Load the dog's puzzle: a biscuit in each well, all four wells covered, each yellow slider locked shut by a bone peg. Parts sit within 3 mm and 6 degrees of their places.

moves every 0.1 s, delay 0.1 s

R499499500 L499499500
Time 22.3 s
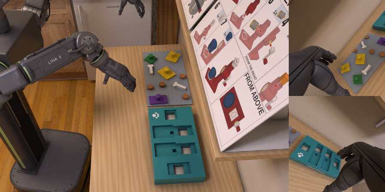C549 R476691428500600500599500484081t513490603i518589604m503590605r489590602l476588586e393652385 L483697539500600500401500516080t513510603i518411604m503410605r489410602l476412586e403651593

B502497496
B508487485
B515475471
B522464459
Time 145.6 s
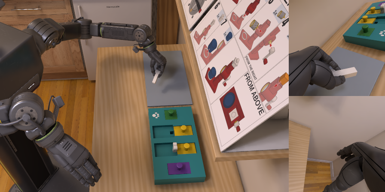C549 R459671339500600500587500451081t513490603i518589604m503590605r489590602l476588586e366632327 L513751495491597478411502545003t513472604i513450605m506462553r492465548l482466543e427716541

L508484425522530479500
L508487426520529477500
L508488427519529476500
L509490426517530474500
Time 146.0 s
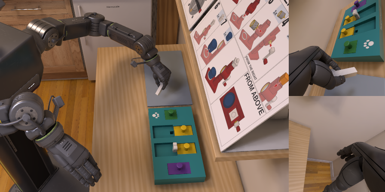C549 R459671339500600500587500451081t513490603i518589604m503590605r489590602l476588586e366632327 L517746472509599504430503572003t513472604i513450605m506462553r491464547l482465542e442709537

L509492424515530473500
L509496424513530472500
L508501425510530471500
L508509431508529471500
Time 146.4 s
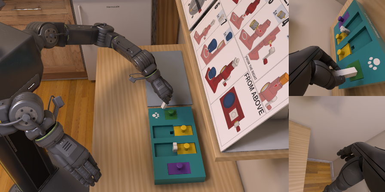C549 R459671339500600500587500451081t513490603i518589604m503590605r489590602l476588586e366632327 L521744450539591514458504590003t513472604i513450605m506462553r491464547l482465542e451716524

L506517440506527473500
L504522458504521479500
L501523475502514486500
L500517489500508492500
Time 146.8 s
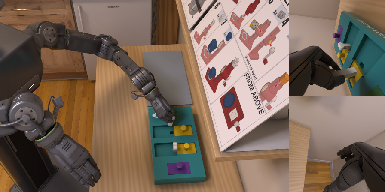C549 R459671338500600500587500451081t513490603i518589604m503590605r489590602l476588586e365632327 L525749429567574505489504599003t513472604i513450605m506462553r491464547l482465542e454724512

hold
hold
hold
L499500500
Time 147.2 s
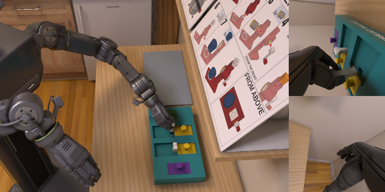C549 R459671339500600500587500451081t513490603i518589604m503590605r489590602l476588586e365632327 L525752427571571501494505600003t513472604i513450605m506462553r491464547l482465542e453725512

L499500500
hold
L500502500501501499500
L500504500502501499500
L501506500502501499500
